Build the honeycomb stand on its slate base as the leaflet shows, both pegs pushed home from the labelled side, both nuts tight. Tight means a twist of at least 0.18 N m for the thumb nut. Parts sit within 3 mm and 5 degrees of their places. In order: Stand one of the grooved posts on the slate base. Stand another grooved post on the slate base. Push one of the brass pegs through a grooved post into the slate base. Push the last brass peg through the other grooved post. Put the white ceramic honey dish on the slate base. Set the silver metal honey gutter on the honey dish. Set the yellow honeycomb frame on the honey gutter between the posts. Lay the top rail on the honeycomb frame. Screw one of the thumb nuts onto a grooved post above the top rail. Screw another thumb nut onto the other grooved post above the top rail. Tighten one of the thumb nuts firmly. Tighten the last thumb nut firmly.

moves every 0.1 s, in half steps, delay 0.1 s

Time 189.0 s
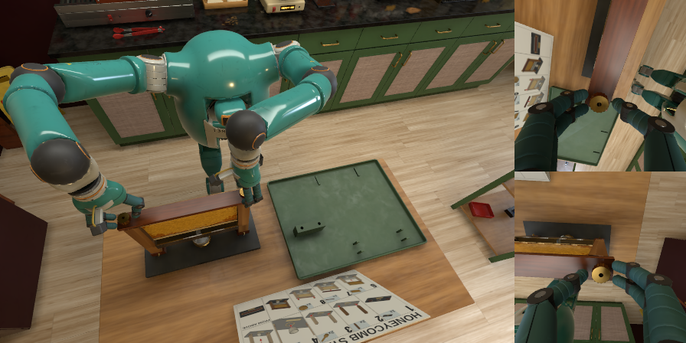C558 R429642307501600501411501454033t500474646i512525646m488525646e384599365 L499644327500600500443500582033t500526645i512475646m488476646e545604383

R499498502501388498500e498504499 L498498499500390500500
R499500502501388498500 L500498497500390500500
R497500500498388499500 L500500497500388500500
R497500500498386499500 L501498498500388500500
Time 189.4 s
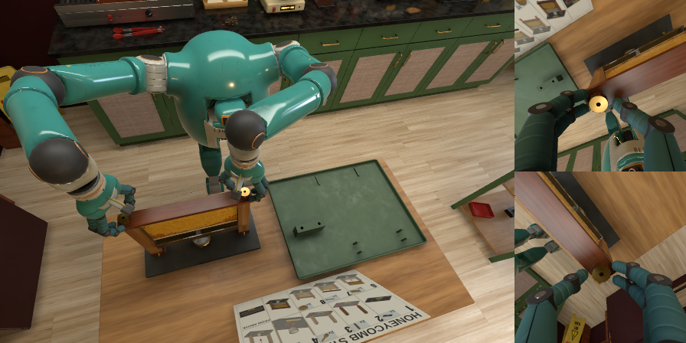C558 R429642308501600501474502403033t500474646i512525646m488525646e384600364 L498644326500600500401500515033t500526645i512475646m488476646e544602384

R498500499500386500500 L500498500500390503500
R498500499500388500500e502504497 L501500498499390502500
R500500500500388500500 L501500498500390500500
R500498500498388499500 L501498498500388500500
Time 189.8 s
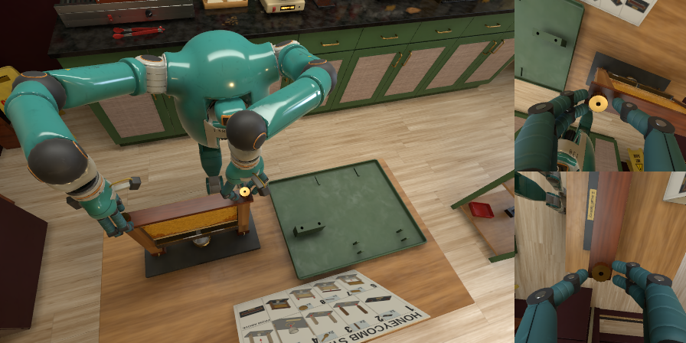C558 R429642307501600501554500416033t500474646i512525646m488525646e383603363 L499643326500600499422499438033t500526645i512475646m488476646e544600385

R498502499500388500500 L501502498502390501500
R498500496500388500500e501506496 L503500500502390501500e497484508
R500500497500386500500 L502498501500388500500
R501498498498388499500 L502498501500388500500
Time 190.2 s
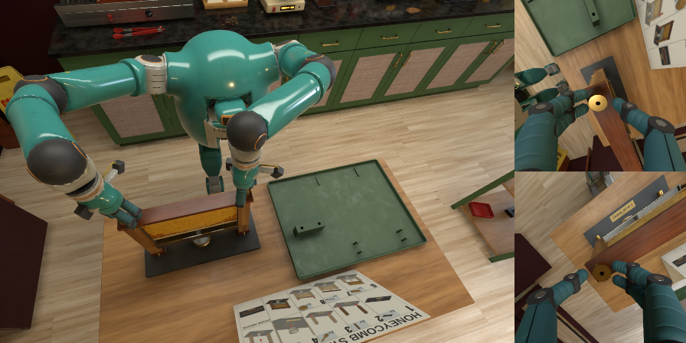C558 R428642307501600501599500483033t500474646i512525646m488525646e383604362 L499644326500600500492500400033t500526645i512475646m488476646e542598386

R501498498498388499500 L502498501499390502500
R501502498500388500500e502504497 L503500500499390502500
R501502498500386500500 L502500501502390501500
R501500498500386500500 L502502501502390501500
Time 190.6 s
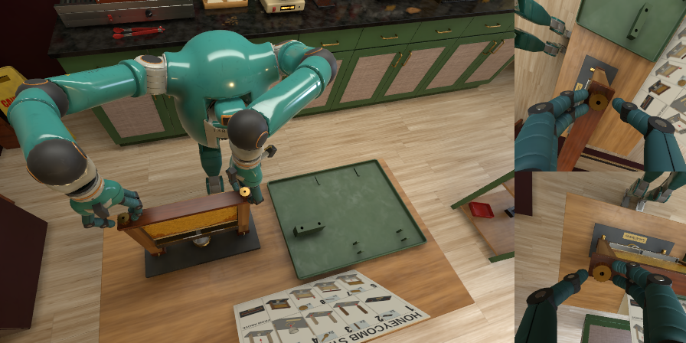C558 R429642307501600501579499561033t500474646i512525646m488525646e383606361 L499643326500600499567500426033t500526645i512475646m488476646e542595388

R501502498500388500500 L500502500500388500500
R503502500498388499500e500504497 L499502502500388500500
R502502501500388497500 L499502502502390501500
R502502501500388500500 L500500503502390501500e489482512
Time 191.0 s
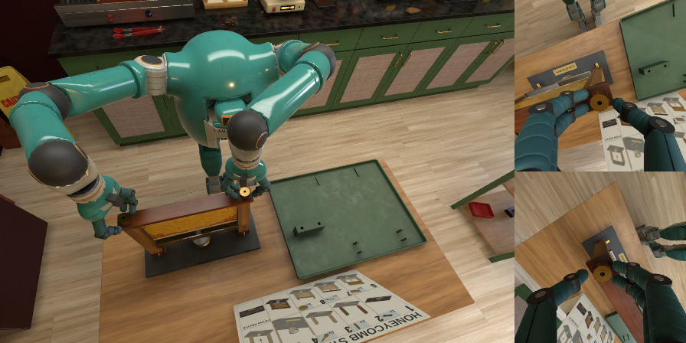C558 R429642306501600501508499600033t500474646i512525646m488525646e384608360 L499644326500600500600500499033t500526645i512475646m488476646e541592389

R502500501500394500500 L500500503499396502500
R502500501500432500500 L499500502499434502500
L500502500500476500500
R501500498500496500500
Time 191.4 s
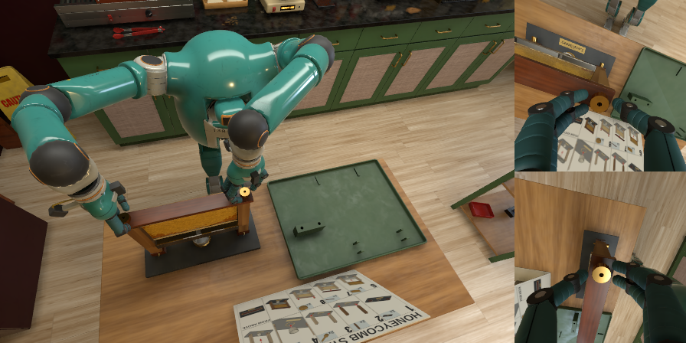C558 R429642307501600501449499586033t500474646i512525646m488525646e384609360 L499644327499600500583501555033t500526645i512475646m488476646e539589391

L500500500500500500500
hold
Rt500505500i500496500m500497500 Lt500497500i500504500m500503500
R497500500t500511500i500490500m500489500 Lt500490500i500511500m500510500
Rt500508498i500494499m500494499 Lt500493499i500506499m500505499
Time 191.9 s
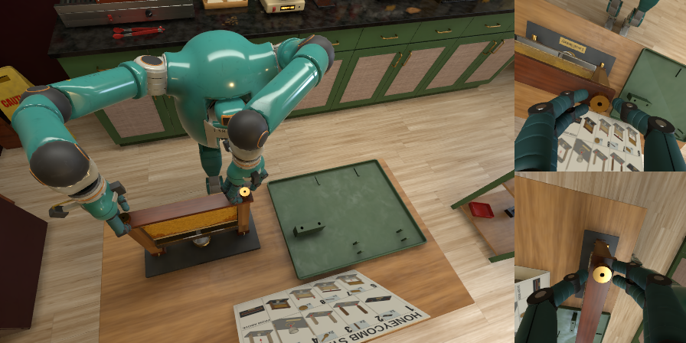C558 R429642307501600501449499586032t500475646i512524646m488525646e384609360 L499644327500600500583501556032t500525645i512476646m488476646e539589391

Rt500503500i500498500m500498500 Lt500499500i500502500m500501500
Rt500507498i500495499m500496499 Lm500501500
Rt500519492i500486495m500486495 Lt500488496i500510497m500509498
R500500500500508500500t500529485i500477491m500477491 L500498500500508500500t500476490i500519493m500518494
R500500500500546500500t500531482i500476489m500476489 L500500500500546500500t500469484i500525489m500523490
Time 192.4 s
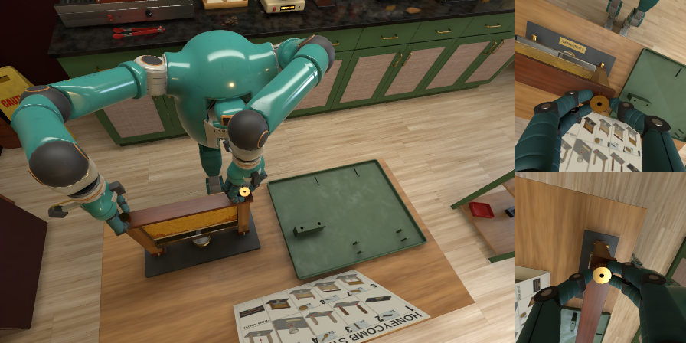C558 R429642306501600501449499586019t500482645i512518646m488519646e384609360 L499644327500600500583501556020t500520645i512482646m488483646e539589391

R497500500500588500500t500530483e497492505 L500500500500586500500
R497498500500608500500m500476490 L500498500500606500500m500522490
R499498502500612500500t500529484 L501498498498610499500
R499498502502614501500e498492506 L500500497498612499500
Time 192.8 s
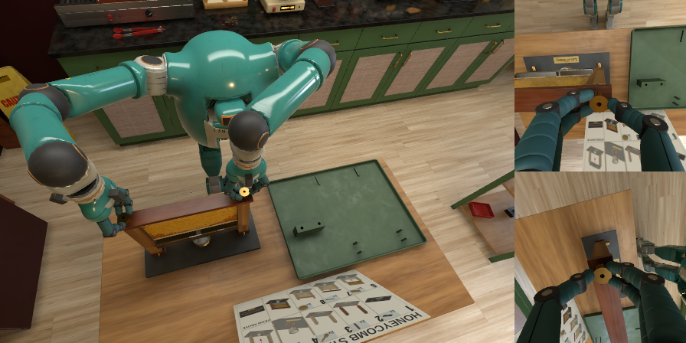C558 R429643306501600501500499600016t500484644i512517646m488518646e383608360 L499644327499600500600501506017t500518644i512483646m488484646e541591389

R499498502502614501500 L498500499500612497500
R500498500499612502500 L498500499500610497500
R499498502499612502500e498488506 L498500499500610500500
R499498502502612501500 L498500499500610500500
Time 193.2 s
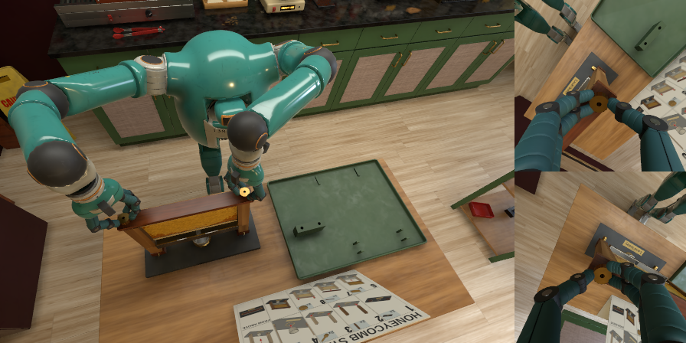C558 R428643307501600501574499567016t500484644i512517646m488518646e383607361 L499644326500600500573500431017t500518644i512483646m488484645e542595388

R499498502502614501500 L498500499498612499500
R499498502500614500500e499490504 L498500499498612499500
R499498502500612500500 L498500499498610499500
R500498503502612501500 L499500502498610499500
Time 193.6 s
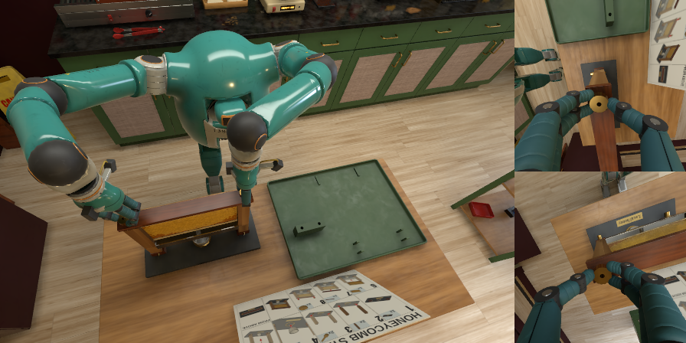C558 R428643307501600501600499490016t500484644i512517646m488518646e383605362 L499644326499600500499500400017t500518644i512483646m488484645e543598386

R502498501502614501500e501490506 L499500502500612500500
R502498501502614501500 L500500500500612500500
R500498500502612501500 L499500502498610499500
R500498500502612501500e503486507 L498500503498610499500
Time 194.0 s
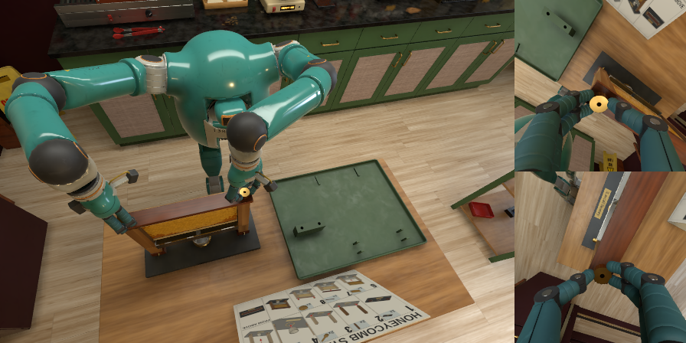C558 R429643307501600501560500420016t500484644i512517646m488518646e383603363 L499644326499600500427500432017t500518644i512483646m488484645e544600385

R502498501499614502500 L499500502500610500500
R502498501500614503500 L499500502500612500500
R501498498502612501500 L499500502500612500500
R501498498500612500500e504490505 L500500500500610500500e503502500
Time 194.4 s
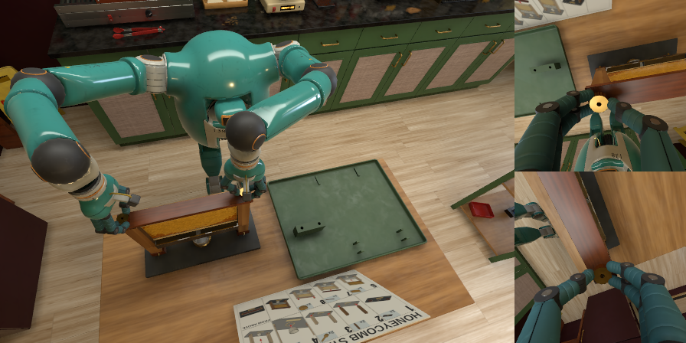C558 R429643308501600501481501402016t500484644i512517646m488518646e383601364 L499644327500600500400500507017t500518644i512483646m488484645e544603384

R501498498500612500500 L502500501500610500500
R500498500500612500500 L500500503500612500500
R500498500500614500500e503486507 L502500501500612500500
R500498500500614500500 L502500501500610500500
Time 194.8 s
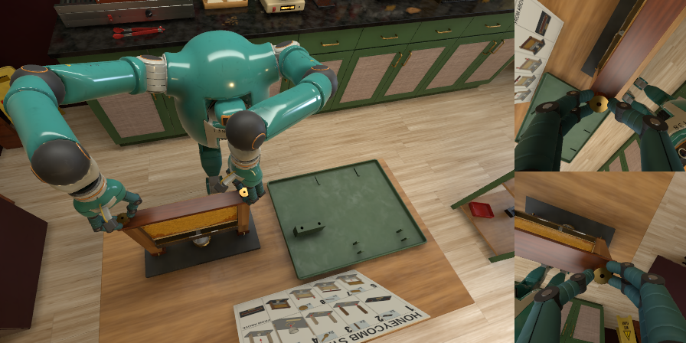C558 R429643307501600501415501447016t500484644i512517646m488518646e384599364 L499644327500600500437500578017t500518644i512483646m488484645e545604383

R501498498502612501500 L502500501500610500500
R501498498500612500500 L502500501500612500500
R500498500500606500500e504488505 L500500500500604500500
R498498499500568500500 L500500500500566500500
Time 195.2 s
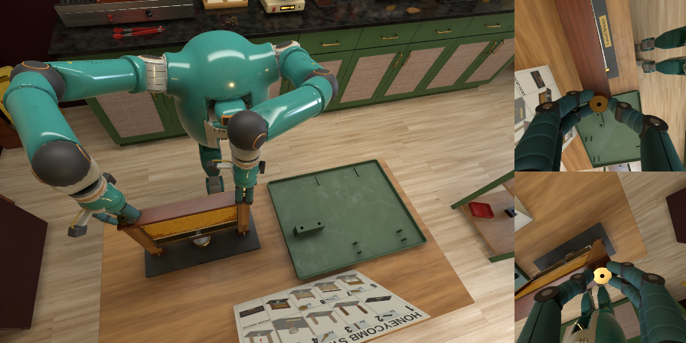C558 R429643307501600501404500528016t500484644i512517646m488518646e385597365 L499644327500600500514500599017t500518644i512483646m488484645e546606383

hold
hold
R499498502
Rt500522489i500482493m500481492 Lt500478490i500519493m500517493
Rt500508497i500494498m500493498 Lt500492497i500507498m500506498
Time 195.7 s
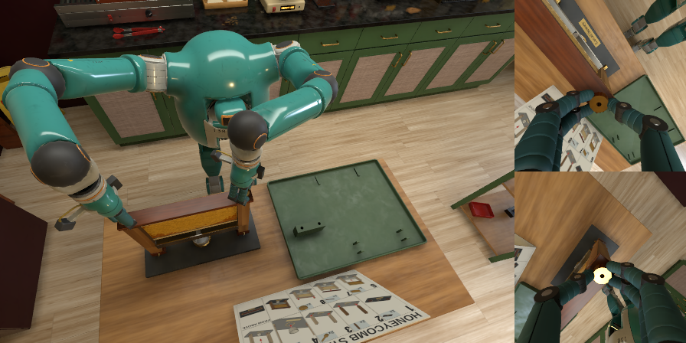C558 R429643307501600501416500555016t500484645i512517646m488518646e385596366 L499644327499600500541501591017t500518644i512483646m488484645e546606382

Rt500499500i500501500m500501500 Lt500501500i500499500m500499500
R500498500t500498500i500502500m500502500 Lt500502500i500498500m500498500
Rt500498500i500503500m500504500 L500500500500502500500t500503500i500497500m500497500
Rt500497500i500504500m500504500 Lt500503500i500496500m500496500
R500498500500494500500t500495500i500505500m500506500 L500500500500492500500t500505500i500494500m500494500
R502498501500462500500t500495500m500503500 L499498502500450500500
